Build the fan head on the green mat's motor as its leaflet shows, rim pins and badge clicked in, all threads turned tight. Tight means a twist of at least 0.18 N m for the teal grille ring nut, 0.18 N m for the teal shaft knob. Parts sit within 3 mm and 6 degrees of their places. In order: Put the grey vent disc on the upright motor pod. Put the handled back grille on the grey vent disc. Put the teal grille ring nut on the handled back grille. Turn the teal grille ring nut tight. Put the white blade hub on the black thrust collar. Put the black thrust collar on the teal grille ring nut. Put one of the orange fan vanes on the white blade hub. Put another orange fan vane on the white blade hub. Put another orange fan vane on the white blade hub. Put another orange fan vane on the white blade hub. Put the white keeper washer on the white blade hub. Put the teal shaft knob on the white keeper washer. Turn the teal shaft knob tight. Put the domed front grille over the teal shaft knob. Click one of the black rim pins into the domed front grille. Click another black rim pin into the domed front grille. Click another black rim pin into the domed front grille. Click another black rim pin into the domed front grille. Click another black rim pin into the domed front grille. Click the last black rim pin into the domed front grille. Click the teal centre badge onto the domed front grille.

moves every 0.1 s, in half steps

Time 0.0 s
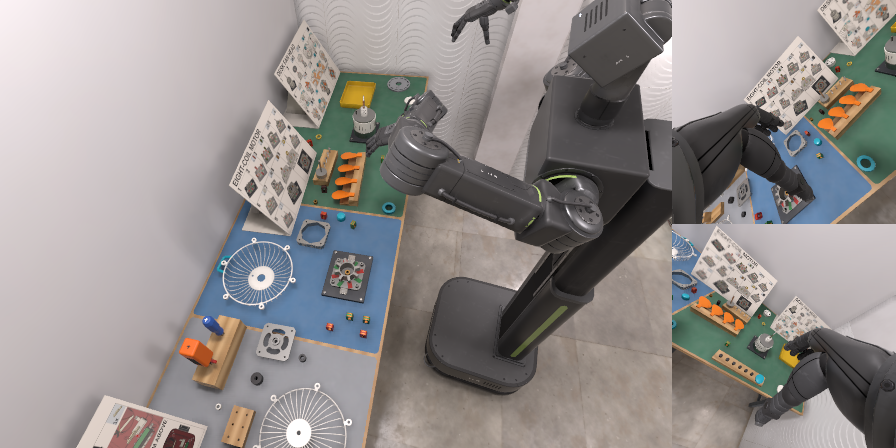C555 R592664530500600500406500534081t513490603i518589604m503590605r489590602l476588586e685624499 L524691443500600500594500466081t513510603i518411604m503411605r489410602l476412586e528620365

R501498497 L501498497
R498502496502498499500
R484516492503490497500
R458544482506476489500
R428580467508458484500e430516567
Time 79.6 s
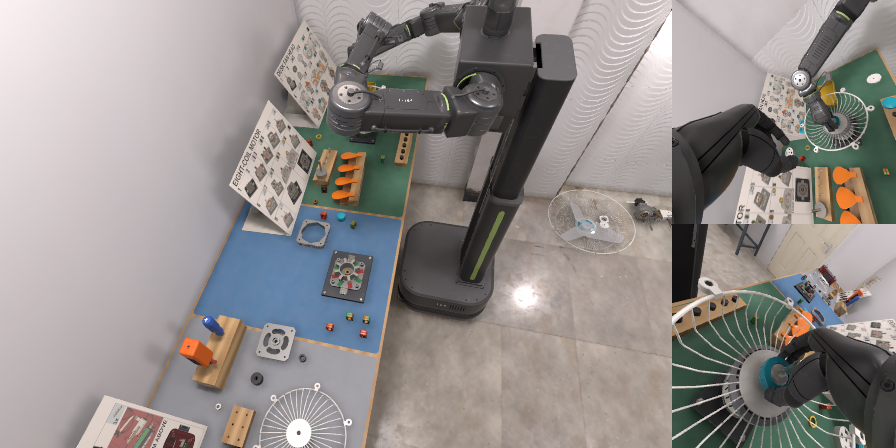C555 R509748564501600500489500401039t513513604i520565606m505565605r492536547l482535543e578683601 L509675519491600500533503406008t512475604i513445605m505463562r491466555l482467550e499637424

R501502498
hold
hold
R501500498502526499500 L493516504499496498500t501504500i500496500
R501502498502552499500e532486516 L485536513501492498500
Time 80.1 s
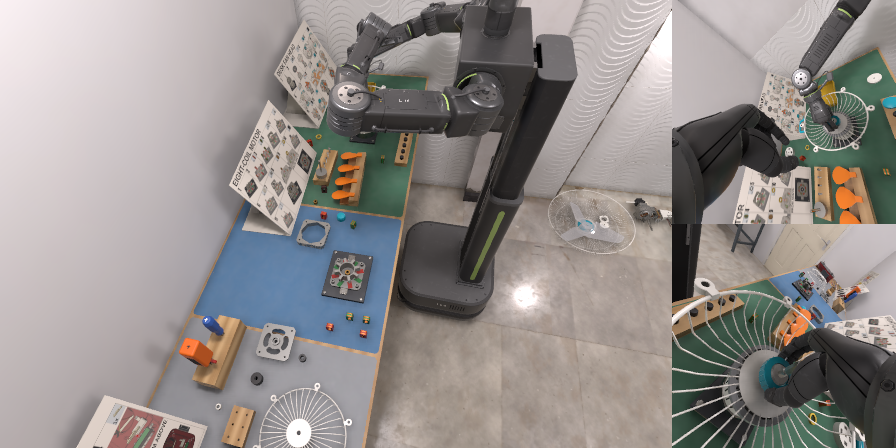C555 R509748564501600500486500401039t513513604i520565606m505564605r492536547l482535543e579683601 L509676519491600500533502406009t512476605i513445605m505463562r491466555l482467550e499637425

R502502499500570500500 L476562524501488498500
R502502499500576500500 L468580533501484498500t500502500
R502502499500578500500 L463594536501482498500
R501500498500576500500t501515498i500493499m499493499 L460600539503480495500
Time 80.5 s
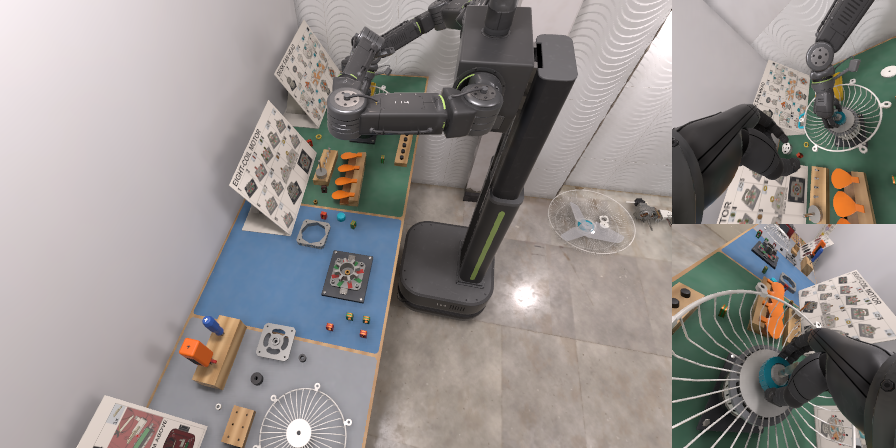C555 R509748564501600500441501419039t513513604i520565606m505564605r492536547l482535543e586680604 L503690525494600499542502409015t513479604i513442605m505463562r491466555l482467550e498645430

R503500497501554502500t500505500i500498500m500498500 L458602542503480495500e498558542
Rt500499500i500501500m500501500 L458604542503480497500
Rt500499500 L458604540501480498500
Rt501498500i500502500m500502500 L458604540501480498500
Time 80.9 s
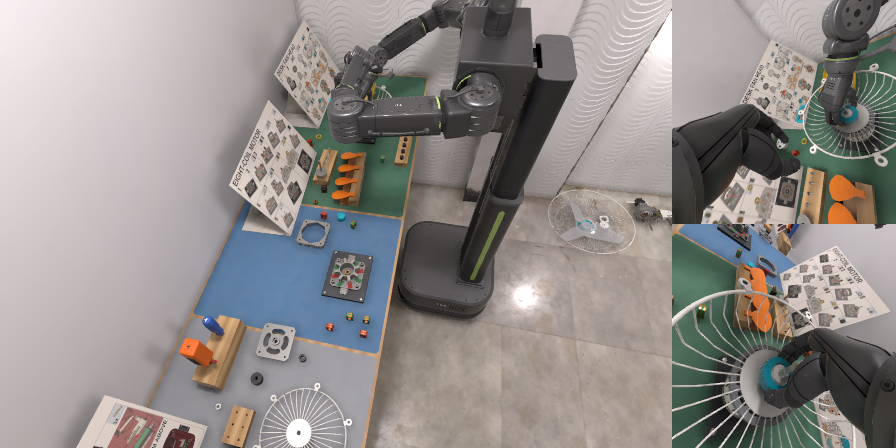C555 R509748564501600500428501431043t512511605i520566606m505566605r492536547l482535543e590679606 L496708533497600499552501415015t513479605i513442605m505463562r491466555l482467550e498655437

R501500498497502503500t501498500i500503500m500502500 L458602540503480497500
R501498498495502506500t501496500i500505500m500504500 L460604539503480497500
R501498498494500508500t500497500i500504500 L466604533504482499500e518562547
R503498495t500499500i500502500r500500503l501498502 L476604524502486499500e520558540
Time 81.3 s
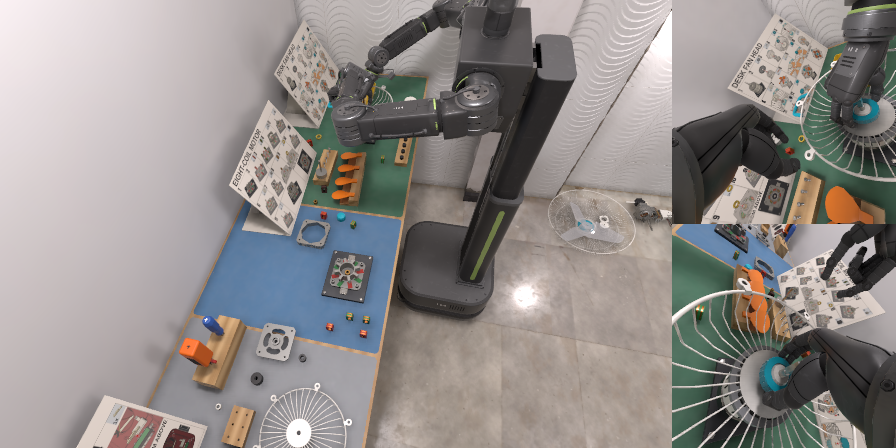C555 R509748564498600498428497431050t513508605i520571606m505570605r492536547l482535543e591679606 L489726540500600500561500421015t513479605i513442605m505463562r491466555l482467550e500666445

R508498479497494505500r500499504l500499504 L485592513e519550528
R513498461499490502500r500498506 L493576504e516544520
R509498447498486501500t499501500i500499500l500500503 L498556499e513534509
R497498442498486501500r500500502 L501542498e511526507
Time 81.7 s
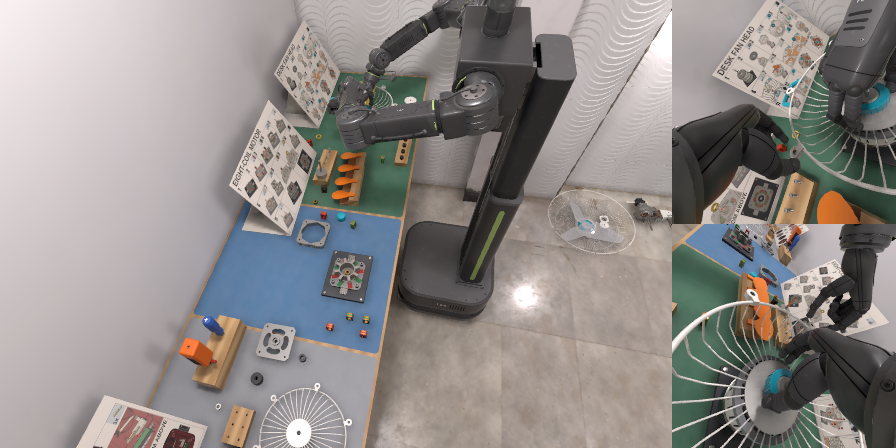C555 R510748560496600497431495428053t513505604i520571606m505570605r491535553l482534546e591679605 L487738541500600500563500422015t513479605i513442605m505463562r491466555l482467550e503674449

R483500444500486500500t500504500r500500502l500500501 L506528500
R467498453501486502500t499507500r500500502l500500501 L511514501
R453498474501486502500t498508500l500500501 L509506502
R447498497500484500500t497507500r500499501l500500501 Lt500497500i500501500
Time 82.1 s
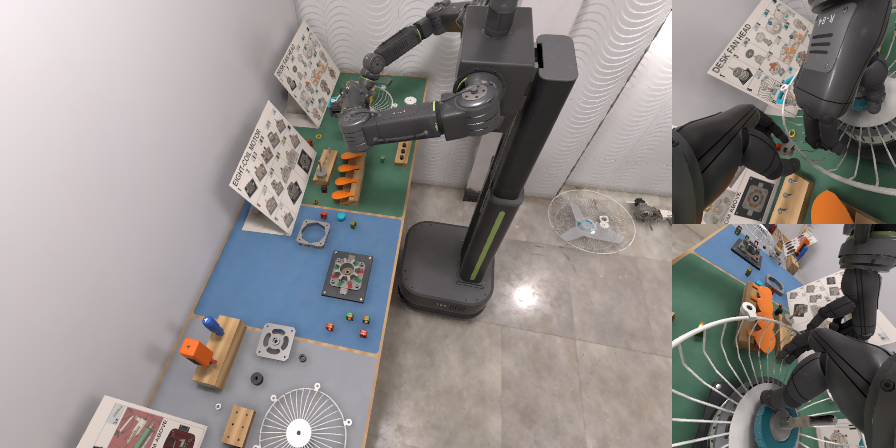C555 R506748552497600496437495422050t516508605i520570606m505570605r491535555l482533548e584683602 L489741541499600500563501423015t513479605i513442605m505463562r491466555l482467550e504676450

R452498521500484500500t495504500l501500501 L501502502t500494500i500504500
R463500538500484500500t494500500
R485500548501486502500t494496500 Lt500495500
R503500551501486502500t495494500l500500501 Lt500496500i500504500
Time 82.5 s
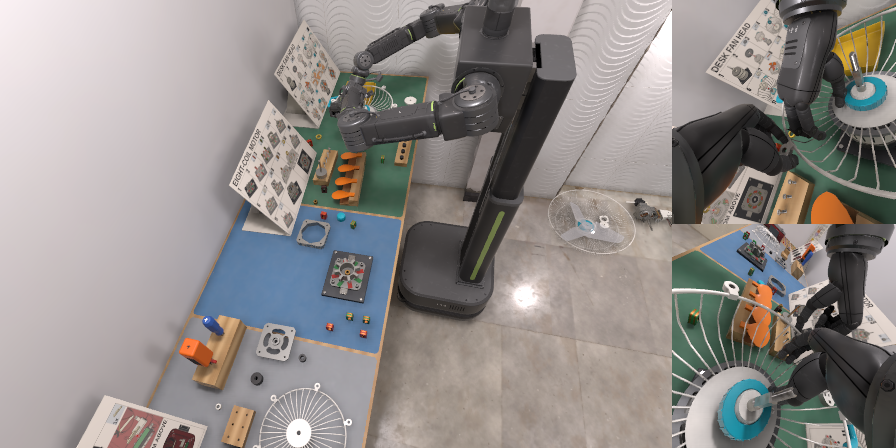C555 R499748558497600495445495416042t511516604i520570606m505570605r492534555l482533549e579685600 L488742542500600500563500423007t513474605i513445605m505463562r491466555l482467550e504676451

R524500547501486502500t497492500 Lt500495500
R541498538500486500500t500491500 Lt500495500i500504500
R552500522500486500500t501489500 Lt500499500i500501500
R557500504500484500500t503492500e530482516 Lt500493497i501507498m500500499r500500499
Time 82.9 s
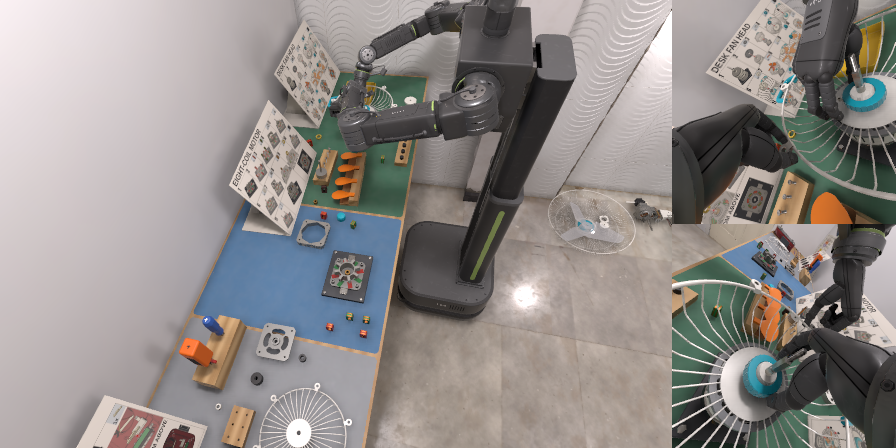C555 R505748564497600495453494412051t509507604i520570606m505570605r492534555l482533549e583683602 L488742542499600500563500423005t513472605i513447606m505463562r491466555l482467550e504676451

R556498483500484500500t504495500 Lt501486494i502513495m500500497r500500497l501500498
R547498467500486500500t503501500 Lt501485494i502515495
R532498453502486499500t502503500 Lm500500497
R516498443500486500500t501504501 Lt500493498i502508498m500500497r500500498l501500498
